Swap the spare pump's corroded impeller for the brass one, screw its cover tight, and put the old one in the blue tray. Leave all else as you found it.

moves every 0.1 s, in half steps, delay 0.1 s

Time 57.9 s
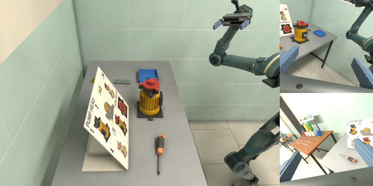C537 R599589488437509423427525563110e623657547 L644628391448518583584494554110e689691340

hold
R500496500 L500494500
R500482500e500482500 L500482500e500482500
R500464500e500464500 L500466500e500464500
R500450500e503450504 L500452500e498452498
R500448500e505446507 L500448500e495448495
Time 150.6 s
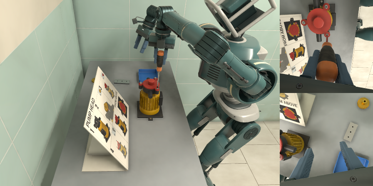C537 R501642533464591478447500585055e555619606 L526628471500600494600500500029e559574407

L504506500500376500500
L502506502500374500500
L502506502500374498500
L502506502500376498500
L502506502500376498500
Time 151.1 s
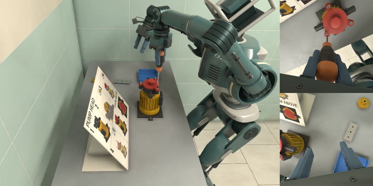C537 R501642533464591478447500585055e555619606 L527628471505600497553500585029e563569409

L500506502500374498500
L500506504500374498500
L500506504498376498500e538466525
L500506504498376498500
L500506502500374498500
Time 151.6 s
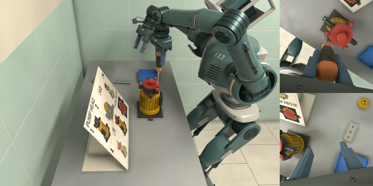C537 R501642533464591478447500585055e555619606 L527628472505600504447500585029e571562413

L498506500500374498500e532476521
L498506500500374498500e527482518
L498506500500374498500
L500506500500376498500
L500506500500384498500
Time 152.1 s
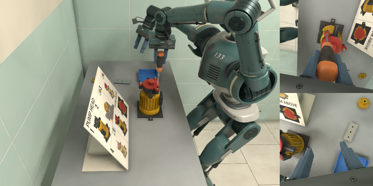C537 R501642533464591478447500585055e555619606 L526628472499600507401500489029e581555419

L500506500500424498500
hold
L500506500500492498500
hold
hold
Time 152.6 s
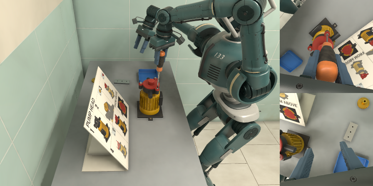C537 R501642533464591478447500585055e555619606 L526627472496600506421500438029e587552427

L500496500500500500500
L502488502500508500500
L502486502500550500500e475512462
L502490502500594500500e451524436
L500496498500616500500e434540425
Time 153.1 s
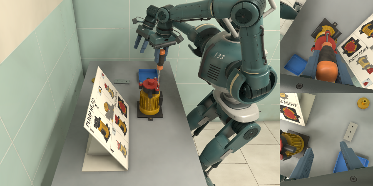C537 R501642533464591478447500585055e555619606 L526626472497600506409500459029e585553423

L502498498500620500500
L502500500500622502500
L502500500500622502500
L502500498500622500500
L500500498500622500500
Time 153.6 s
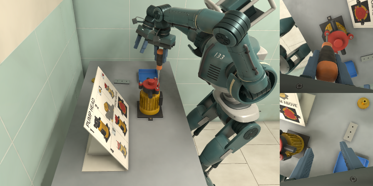C537 R501642533464591478447500585055e555619606 L527625472504600505423500564029e570563410

L500500498500622500500
L502500498500622500500
L500500498500622502500e478522500
L500500498500622502500
L500500500500622502500e480520500
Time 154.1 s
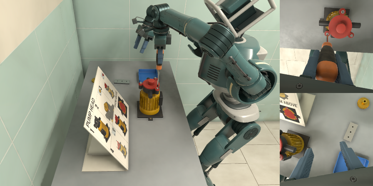C537 R501642533464591478447500585055e555619606 L527625471506600498524500597029e561572407

L498500498500622500500
L498500498500622500500
L498500498500622500500e482526495
L498500500500622502500
L498500500500622502500
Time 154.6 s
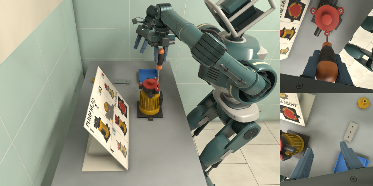C537 R501642533464591478447500585055e555619606 L526626471501600493598500521029e555579406

L498500500500622500500
L498500502498622500500e485528491
L500500502498622502500e491522491
L500500502500624502500e501506488
L500500502500624500500
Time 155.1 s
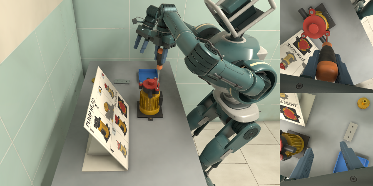C537 R501642533464591478447500585055e555619606 L526626471494600496561501421029e551586404

L500498502500622500500
L500502502498622500500e491524489
L500500502498622502500
L502502502500622502500e490524493
L500506500500614500500
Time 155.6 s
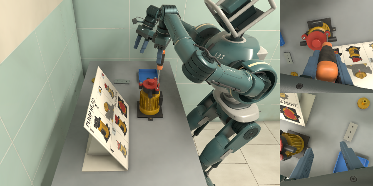C537 R501642533464591478447500585055e555619606 L526626472493600503455500411029e549591401

L500512500500574500500
L500516500500520500500
L500512500500454500500
L500506500500404498500
L500506500500382498500e514468503
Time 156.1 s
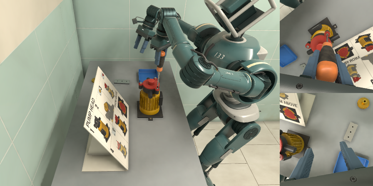C537 R501642533464591478447500585055e555619606 L526628472494600505439500421029e548596400

L500506500500378498500
L500506498500376498500
L500506498500374498500e515464511
L500506498500374498500
L502506498500376498500
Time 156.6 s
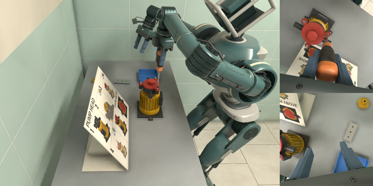C537 R501642533464591478447500585055e555619606 L526628471494600497553501415029e552585403

L502506498500376498500e517468515
L502506500500376498500
L502506500500376498500
L504506500500376498500
L504506500500374498500e521468514
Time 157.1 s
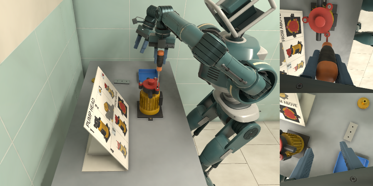C537 R501642533464591478447500585055e555619606 L526628471500600493599501511029e557577406

L504506502500374498500
L502506502500376498500
L502506502500376498500
L502506502500376498500e527470512
L502506502500374498500
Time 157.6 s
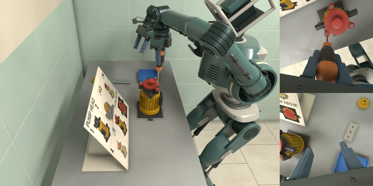C537 R501642533464591478447500585055e555619606 L527628471506600497544500590029e561571408

L502506504500374498500
L500506504500376498500e535468517
L500506504500376498500
L500506502500376498500
L500506502500376498500
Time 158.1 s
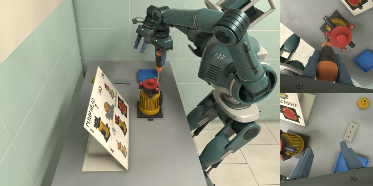C537 R501642533464591478447500585055e555619606 L527628472505600504438500578029e570562412

L498506502500374498500
L498506502500374498500e534474527
L498506502500376498500
L498506500500376498500
L500506500500384498500
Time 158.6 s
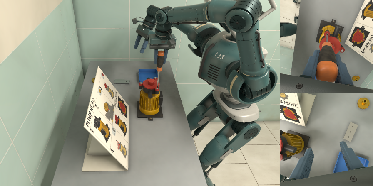C537 R501642533464591478447500585055e555619606 L526627472498600507402500478029e580555419

L500506500500424500500
hold
L500506500500492498500
hold
L500506500
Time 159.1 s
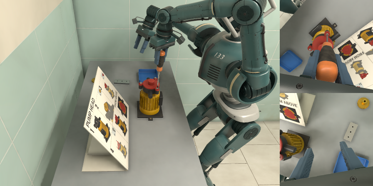C537 R501642533464591478447500585055e555619606 L526627472495600505422500438029e587552426

L500504500
L500496500
L500486500500508500500
L502484500500550500500e475512460
L502490500502594500500e451526434
L500498498502616500500
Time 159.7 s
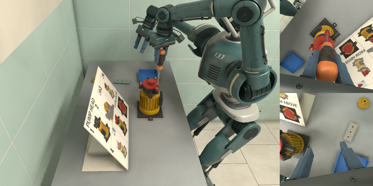C537 R501642533464591478447500585055e555619606 L526625472497600506409500459029e582554419

L502498500500622500500
L504498502500622502500
L502500500500622502500
L500500498500622502500
L502500498500622500500e461534487
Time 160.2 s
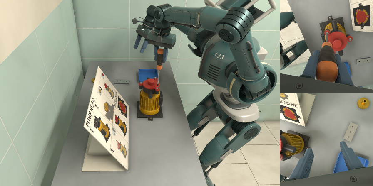C537 R501642533464591478447500585055e555619606 L527625472504600506416500555029e571562410

L502500498500622500500
L500500498500622502500
L500500498500622502500e474524498
L500500498500622500500e482518501
L500500498500622500500
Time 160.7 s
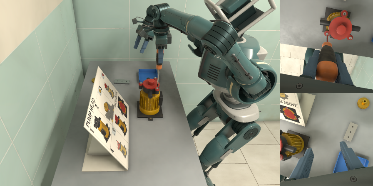C537 R501642533464591478447500585055e555619606 L527625471507600499513500599029e562571408

L498500498500622502500
L498500498500622502500
L498500500500622502500e482524495
L498500500500622500500
L498500500500622500500
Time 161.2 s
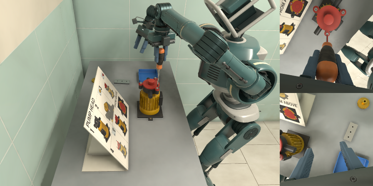C537 R501642533464591478447500585055e555619606 L526625471502600494595501532029e556577406

L498502500500622500500
L498500500500622502500e487524489
L500500502500624502500
L500500502498624502500
L500500502498622500500e491522489
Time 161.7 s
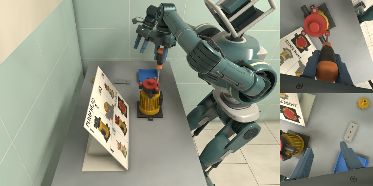C537 R501642533464591478447500585055e555619606 L526625471494600496569501428029e552585403

L498500502500622500500
L500500502500622500500e499510488
L502502502500622502500e501506490
L502500502500622502500
L502504502500614502500
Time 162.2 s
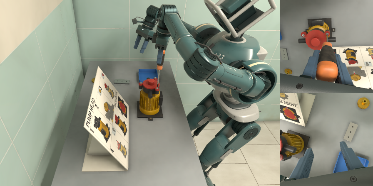C537 R501642533464591478447500585055e555619606 L526625472493600504455501411029e550591400

L500512500498572500500
L500518500498520500500
L500512500500456500500
L500504500500406500500e514470499
L498504498500382498500
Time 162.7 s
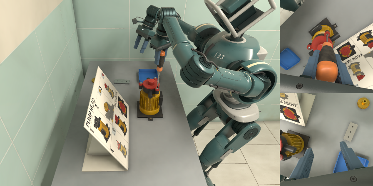C537 R501642533464591478447500585055e555619606 L526628472495600505431500428029e548594400

L498504498500376498500
L500504498500376498500
L500504498500376500500e517462513
L500504498500374498500
L500504498500374498500
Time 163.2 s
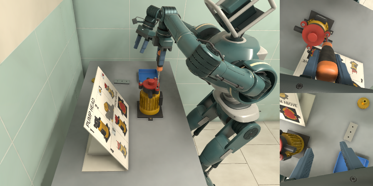C537 R501642533464591478447500585055e555619606 L526628471493600498543501410029e553583403

L502504498500376498500e519466518
L504504498500376500500
L504504500500376498500
L502504500500376498500e519470518
L502504500500376498500
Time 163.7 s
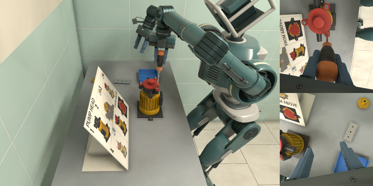C537 R501642533464591478447500585055e555619606 L526627471498600494599501489029e557577406

L504504500500376498500
L504504502500376498500
L502504502500376498500
L502504502500376498500
L502504502500376496500
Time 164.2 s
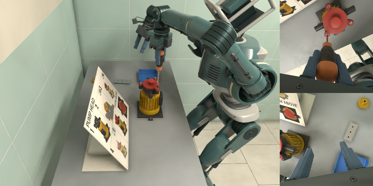C537 R501642533464591478447500585055e555619606 L527627471505600497553500585029e563570409

L502504504500374496500
L502504504500374498500
L502504504500376498500e538464521
L500504504500376498500
L500504502500376498500
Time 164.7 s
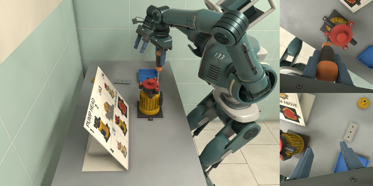C537 R501642533464591478447500585055e555619606 L527627472505600504447500585029e571562412

L498504502500376498500e536474525
L498504502500378498500e527484516
L498504502500380498500
L498504500502380498500
L498504500500382498500
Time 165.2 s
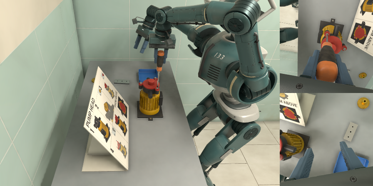C537 R501642533464591478447500585055e555619606 L526627472499600507400500491029e580555418

L500504500500420498500
L500504500500466500500
hold
hold
L500494500
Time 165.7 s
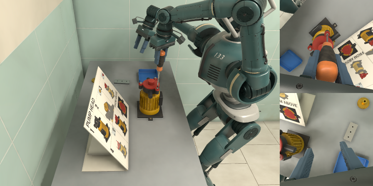C537 R501642533464591478447500585055e555619606 L526627472495600506422500438029e587552425

L500486500500508498500
L502484502500550500500
L502492502500596500500e451526440
L502496500500618500500e439536433
L500498498500620500500
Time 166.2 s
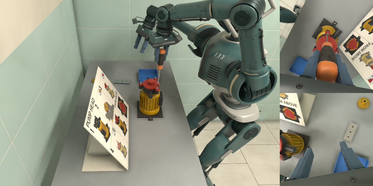C537 R501642533464591478447500585055e555619606 L526625472499600507402501480029e578557416

L502498500500622502500
L502500500500622502500
L500500498500622500500
L502500498500622500500e461534487
L502500498500622500500
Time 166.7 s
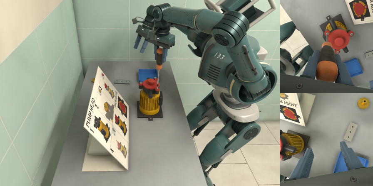C537 R501642533464591478447500585055e555619606 L527625472506600504439501579029e566566409

L502500498500622502500
L500500498500622500500e476524498
L498500498500622500500
L500500498500622500500e480522498
L498500498500622502500
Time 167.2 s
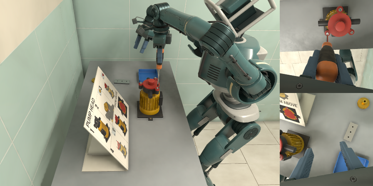C537 R501642533464591478447500585055e555619606 L527625471506600496545500589029e559573408

L498500498500622502500
L498500498500622500500e481526492
L498500500500622500500
L498500500500622500500
L498500500500622500500
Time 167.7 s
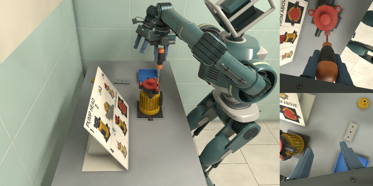C537 R501642533464591478447500585055e555619606 L526625471499600493600501498029e554581405

L498500502500622502500e487526489
L500500502500622502500
L500500502498622502500e491520489
L498500502498622500500e493520489
L500500502500624500500e499512488
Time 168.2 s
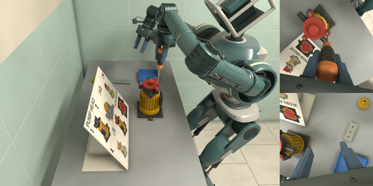C537 R501642533464591478447500585055e555619606 L526625471493600497542501409029e551587403

L500500502500624500500e499510486
L500500502500622502500
L500502502500622502500
L502506502498614502500e486532497
L502512500498572500500
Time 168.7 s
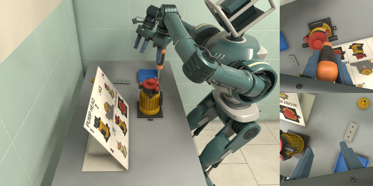C537 R501642533464591478447500585055e555619606 L526625472494600505445501416029e549592400

L502516500500528500500
L500512500
L500506500500494500500
L500504500500458498500
L498504500500422498500
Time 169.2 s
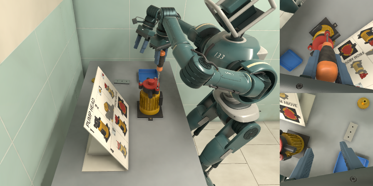C537 R501642533464591478447500585055e555619606 L526627472495600506422500437029e548595400

L500504500500404498500
L500504500500398498500e514468505
L500504498500398498500
L500504498500398498500
L500504498500398498500
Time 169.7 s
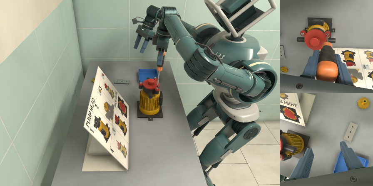C537 R501642533464591478447500585055e555619606 L526627471493600501492501400029e551589401

L500504498500398498500e515470511
L502504500500398500500
L502504500500404500500
L500504500500438500500
hold
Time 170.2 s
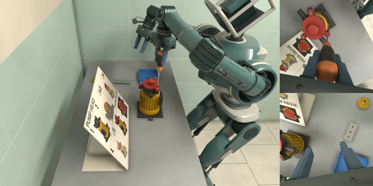C537 R501642533464591478447500585055e555619606 L526627471494600495573501432029e554582404

hold
hold
L500500500
L500496500
L502492500
L502490500
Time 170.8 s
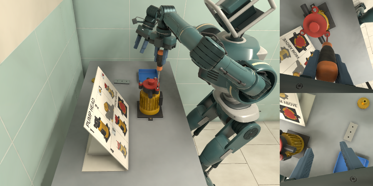C537 R501642533464591478447500585055e555619606 L526627471495600495580501440029e555581404

L500488500
L500482500500496500500
L500466500500480498500
L500456494500462500500
L499460462500442502500
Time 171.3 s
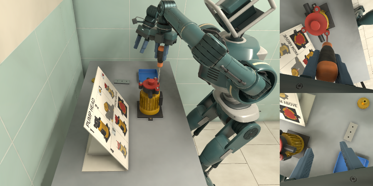C537 R501642533464591478447500585055e555619606 L526620471496600494588501452029e557577405

R502500498500498500468 L498474424502428502500e540478447
R509504485500492500500 L504488396504422506500e554484420
R518512471500484500500 L509494386505422510500e563492407
R534522451500468500500 L513496385507422513500e570502405
R548528430500456500500 L511496383509422515500e575510410
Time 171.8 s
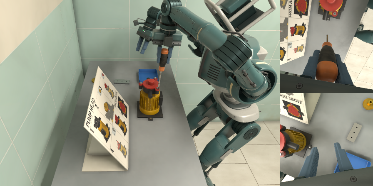C537 R503643529466591475440500580029e555619606 L527616448494600495599507512029e567574390

R557532418500450500500 L511498385511422513500e577518416
R559532416500448500500 L511498385513424513500e578524422
R559534416500446500500 L511500387515424513500e578532426
R556532420500448500500 L511500387517424511500e577540434
R547528431498456500500 L511500385519424512500e577548440
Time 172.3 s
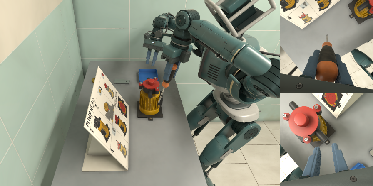C537 R520653505483591462408499540023e543621598 L531616414483598499560511580029e592582364

R536522449498468500500 L509500388521426512500e572552447
R522512472500482500500 L507500404519438510500e559548461
R509504489500492500500 L506502426515452507500e544538473
L503500460508472505500
hold
